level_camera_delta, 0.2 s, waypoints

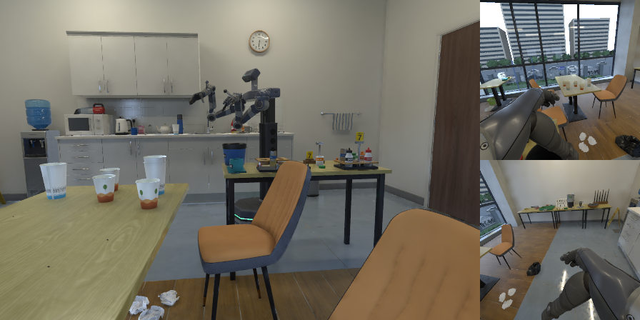R -388 -213 2511, -2 73 -68, -100 -3 -1, 96, tips 15 -12 123, 21 106 124, 4 106 125, -13 107 122, -28 104 102. L -125 -142 2168, -54 73 -41, -17 38 91, 96, tips 15 12 123, 21 -106 124, 4 -106 125, -12 -107 122, -28 -104 102. Base. Camera 1022, 0 13 99, 100 1 0

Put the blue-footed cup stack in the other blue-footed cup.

R501499500500500500500 L501500500500500500499i500500500m500500500r500500500l500500500 B601474524
